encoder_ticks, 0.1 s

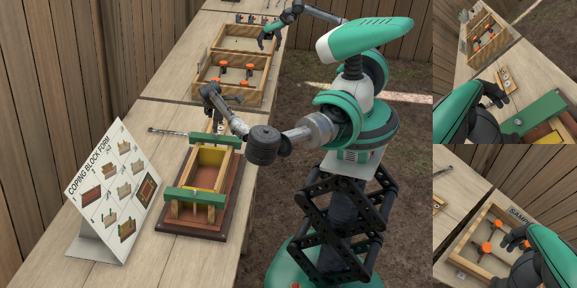R joints 132 81 -105 104 95 -72 8, 500 -369 275, -1 -1 -100, 96 27 -1, 51, tips 14 14 125, 24 79 126, 6 80 126, -10 40 66, -22 39 60. L joints 112 70 -99 109 117 -63 -38, 462 205 182, 1 2 -100, -31 95 2, 50, tips 15 -14 125, 24 -79 125, 6 -79 125, -10 -41 65, -22 -40 59. Torso joints 251. Base. Camera -244 1580 1148, 38 -74 -56, -88 -47 3
3553,2972,850,3226,3128,1232,2136,51,14,14,125,24,79,126,6,80,126,-10,40,66,-22,39,60,3319,2847,921,3289,3377,1332,1613,50,15,-14,125,24,-79,125,6,-79,125,-10,-41,65,-22,-40,59,251,0,0,2048

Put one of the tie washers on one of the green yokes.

3553,2972,850,3226,3128,1232,2136,51,15,13,125,24,80,126,6,80,126,-10,41,66,-21,39,60,3323,2844,926,3286,3380,1324,1617,50,15,-14,125,24,-79,125,6,-79,125,-10,-40,66,-21,-39,60,251,0,0,2048
